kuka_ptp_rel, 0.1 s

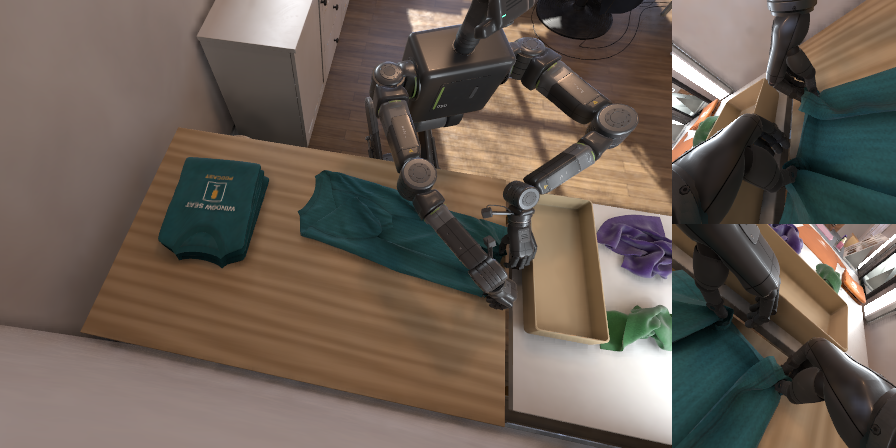R joints 92 5 -88 27 110 -65 -51, 680 -52 27, -5 -10 -99, 38 92 -11, 0, tips 14 41 125, 21 54 126, 1 50 127, -12 46 122, -28 49 109. L joints 102 21 -108 95 48 -66 89, 590 38 30, 9 0 -100, -100 0 -9, 28, tips 15 -25 124, 21 -68 125, 4 -68 125, -12 -69 122, -27 -73 109. Torso joints 210. Base. Camera 805 -544 1070, -39 8 -92, 22 97 -1

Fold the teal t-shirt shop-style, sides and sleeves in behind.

R: PTP_REL {A1 0.00, A2 0.02, A3 0.00, A4 0.05, A5 -0.01, A6 0.01, A7 0.03}
R: GRIP(0.3)
L: PTP_REL {A1 0.46, A2 0.20, A3 0.39, A4 0.21, A5 0.58, A6 -0.32, A7 -0.46}
L: GRIP(43.9)
L: SET_thumb({thumb_x 0.0, thumb_y 2.7, thumb_z 0.0})
L: SET_index({index_x 0.0, index_y -2.5, index_z 0.0})
L: SET_middle({middle_x 0.0, middle_y -2.5, middle_z 0.0})
L: SET_ring({ring_x 0.0, ring_y -2.5, ring_z 0.0})
L: SET_little({little_x 0.4, little_y -2.3, little_z 0.1})
